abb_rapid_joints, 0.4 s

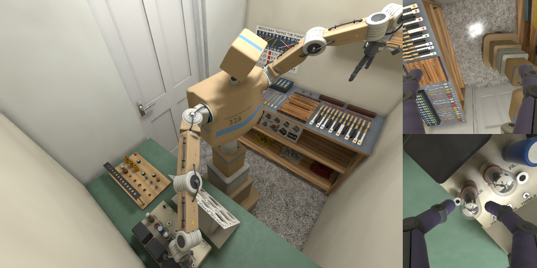R joints 75 44 -132 20 -55 42 -63, 374 -623 152, -3 1 -100, -84 54 3, 40, tips 0 -28 146, 0 28 147. L joints 148 2 146 45 -45 113 -163, 388 436 697, 0 0 -100, 0 -100 0, 126, tips 0 75 146, 0 -74 147. Torso joints 676. Base. Camera 601 -614 1227, -56 37 -74, 61 79 -7
T_ROB_R: MoveAbsJ [74.8,43.8,-131.6,20.4,-55.2,42.0,-63.3], vmax, fine, tool0;
T_ROB_R: g_MoveTo 39.7;
T_ROB_R: Set_thumb [0.0,-28.1,145.9];
T_ROB_R: Set_index [0.0,28.2,147.0];
T_ROB_L: MoveAbsJ [148.0,1.6,146.1,44.8,-45.2,113.1,-163.1], vmax, fine, tool0;
T_ROB_L: g_MoveTo 126.1;
T_ROB_L: Set_thumb [0.0,74.6,146.0];
T_ROB_L: Set_index [0.0,-74.1,146.5];
Set_torso [676.0];
Set_base [0.0,0.0,0.0];

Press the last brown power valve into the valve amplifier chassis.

T_ROB_R: MoveAbsJ [75.6,44.3,-130.6,21.0,-56.7,40.9,-64.5], vmax, fine, tool0;
T_ROB_R: g_MoveTo 39.6;
T_ROB_R: Set_thumb [0.0,-27.9,145.4];
T_ROB_R: Set_index [0.0,28.1,147.0];
Set_base [0.2,0.0,0.0];
